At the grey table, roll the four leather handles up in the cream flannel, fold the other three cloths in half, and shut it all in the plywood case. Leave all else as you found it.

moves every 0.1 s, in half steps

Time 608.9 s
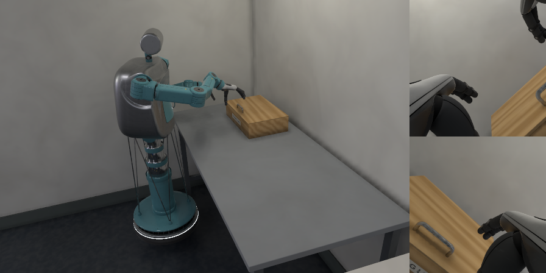C526 R529687751523597505595476520096t515488623i522606624m504606626e475648672 L508689802565574513427567484096t515513623i521394624m504394625e401686835

B496498500
B485494500
B470488500
L493496500 B459483500
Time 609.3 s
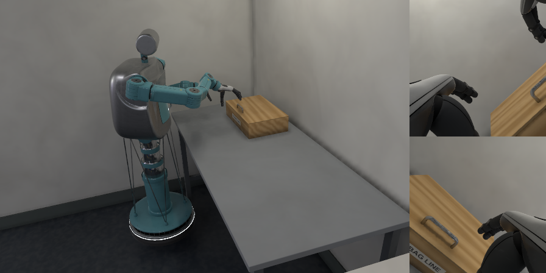C526 R520687748523597505595477520096t515488623i522606624m504606626e468648671 L499690800565575513427566484096t515513623i521394624m504394625e394686833

B456481500
B460483500
B471488500
B487494500
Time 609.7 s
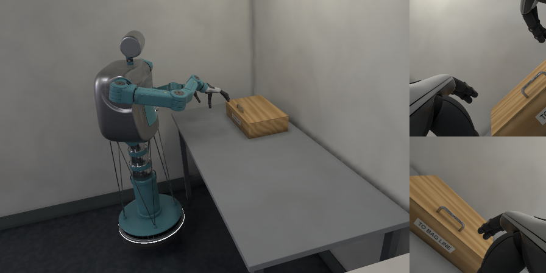C526 R503686743523597505595476520096t515488623i522606624m504606626e450648665 L481689794566574514427567484096t515513623i521394624m504394625e376686828

hold
hold
hold
hold
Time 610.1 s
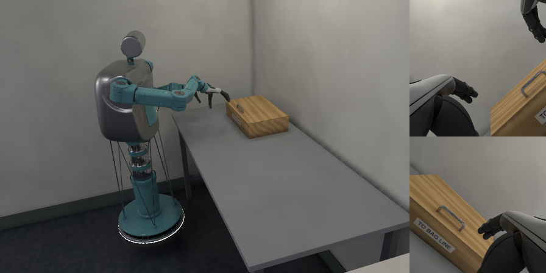C526 R504687743523597505595476520096t515488623i522606624m504606626e450648665 L483689795565575513427567484096t515513623i521394624m504394625e376686828

hold
hold
hold
hold
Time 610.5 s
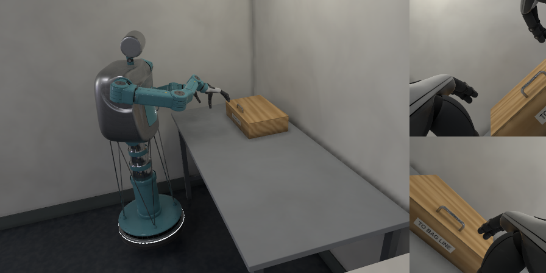C526 R504687743523597505595476520096t515488623i522606624m504606626e450648665 L482689795565575513427567484096t515513623i521394624m504394625e376686828

hold
hold
hold
hold
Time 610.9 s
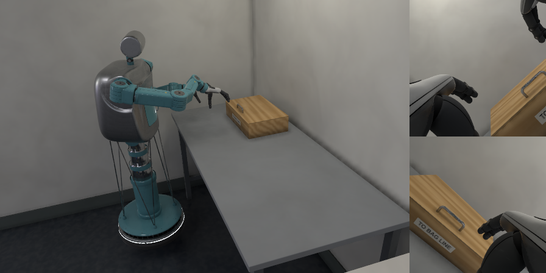C526 R504687743523597505595476520096t515488623i522606624m504606626e450648665 L482689795565575513427567484096t515513623i521394624m504394625e376686828

hold
hold
hold
hold
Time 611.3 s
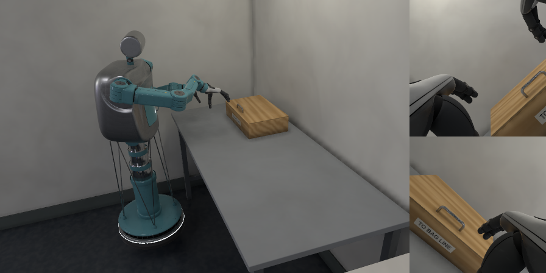C526 R504687743523597505595476520096t515488623i522606624m504606626e450648665 L482689795565575513427567484096t515513623i521394624m504394625e376686828

done
